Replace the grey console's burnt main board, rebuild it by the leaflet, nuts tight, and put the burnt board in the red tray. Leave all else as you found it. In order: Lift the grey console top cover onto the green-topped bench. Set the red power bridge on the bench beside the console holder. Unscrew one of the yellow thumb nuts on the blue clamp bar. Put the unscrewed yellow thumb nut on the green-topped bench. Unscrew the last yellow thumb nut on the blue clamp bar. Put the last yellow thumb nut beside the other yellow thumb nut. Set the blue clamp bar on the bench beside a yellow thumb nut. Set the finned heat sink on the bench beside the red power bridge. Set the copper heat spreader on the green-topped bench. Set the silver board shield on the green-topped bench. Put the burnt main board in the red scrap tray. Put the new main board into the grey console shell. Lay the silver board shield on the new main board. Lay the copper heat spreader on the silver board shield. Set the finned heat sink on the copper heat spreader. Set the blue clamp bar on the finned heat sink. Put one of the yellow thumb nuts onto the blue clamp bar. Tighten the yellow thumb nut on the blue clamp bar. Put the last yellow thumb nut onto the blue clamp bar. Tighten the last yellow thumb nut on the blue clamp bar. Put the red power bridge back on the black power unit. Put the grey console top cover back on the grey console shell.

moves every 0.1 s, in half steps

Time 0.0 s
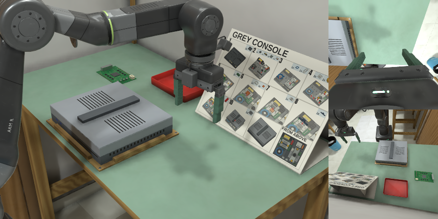C531 R520635472500600500573500431110e432567445

R498498498
B503503500
B512510500
B524519500
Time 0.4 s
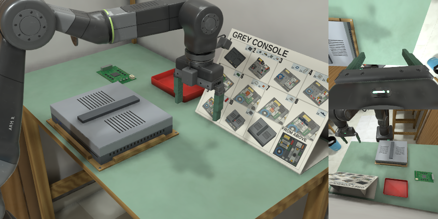C531 R520635475500600500573500431110e432567448

B535527500
B541533501
B544535501
B542534500
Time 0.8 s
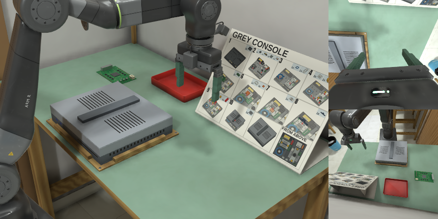C531 R522635500500600500573500431110e434567470

B538530500
B530524501
B519515501
R497498496 B508506500
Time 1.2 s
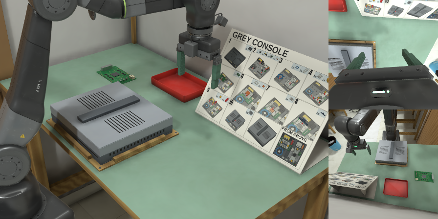C531 R523635515500600500573500431110e435567487

hold
hold
hold
hold
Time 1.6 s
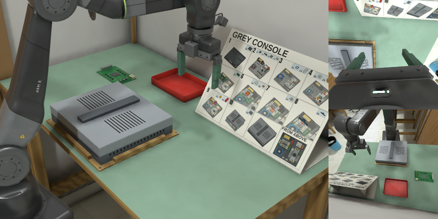C531 R523635514500600500573500431110e435567487

hold
hold
R476504504
R453510509500502500500
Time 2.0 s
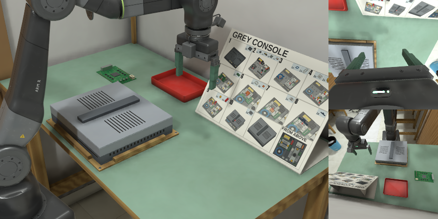C531 R520636515500600500573500431110e434566487

R429512515500504500500
R414518521500506500500
R404520522500506500500
R402522523500506500500
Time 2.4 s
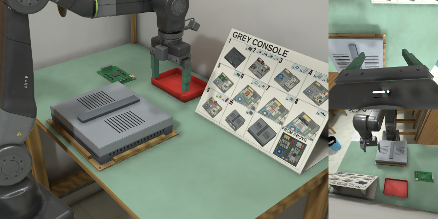C531 R501641519500600500570500428110e421562484

R400522523500506500500
R400522523500506500500
R402522521500506500500
R404522520502506502500
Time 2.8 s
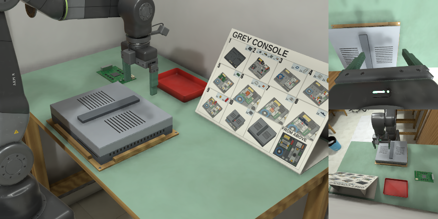C531 R480646525501600499566499425110e407558478

R406522522502504502500
R412520521500504500500
R426516517500504500500
R441512513500504502500
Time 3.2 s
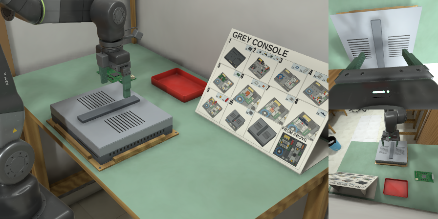C531 R462650529501600500564499423110e399557471

R461508508
R477506506
hold
R498500500
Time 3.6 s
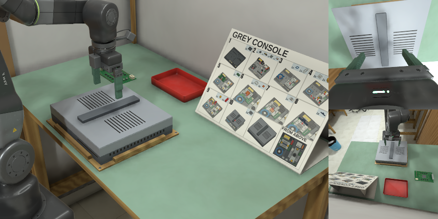C531 R457652530500600500563500422110e397557469

hold
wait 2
R500518500500502500460
R500536498500502500460
R500546498500500500460
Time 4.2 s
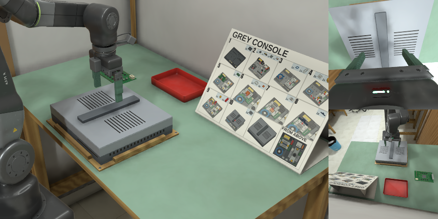C531 R457656530500600500562500422110e398557471

R502548500
R502546500502500500463
R500540498
R500528498
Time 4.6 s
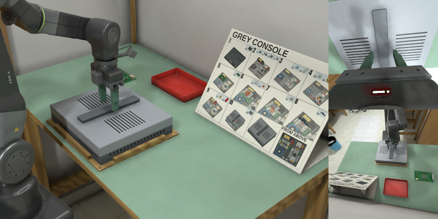C531 R457666530500600500562500422056e401558475

R500518500
R500508500
hold
hold
R498500500500500500460
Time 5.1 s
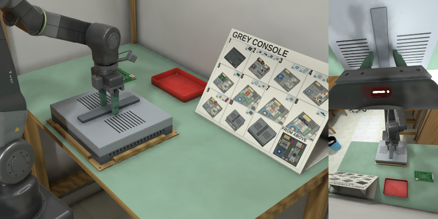C531 R457668530500600500562500422056e402558476

R498500500500500500460
R500500500500500500460
R500498498500500500460
R500498500500500500466
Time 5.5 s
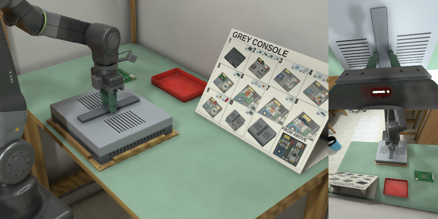C531 R457668530500600500562500422033e402558476

hold
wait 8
R500482500
R500468500
R500456498
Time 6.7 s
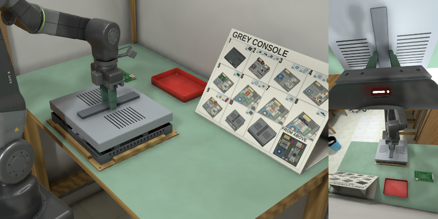C531 R457664530500600500563500422033e401558475

R503454493
R517462477
R532476457
R548488440
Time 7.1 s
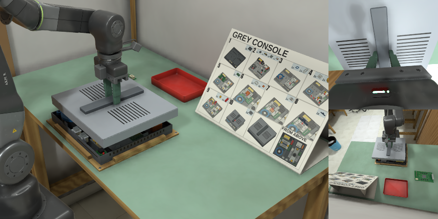C531 R463657523500600501563501422033e399557471

R560494428
R563498422
R563498420
R563498420
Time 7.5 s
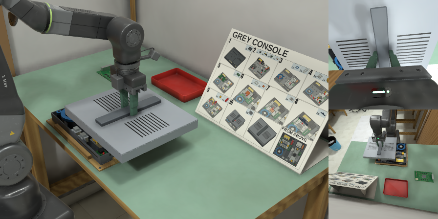C531 R477657506499600501563501422033e401557471

R563498420
R563498420
R563498420
R563498422
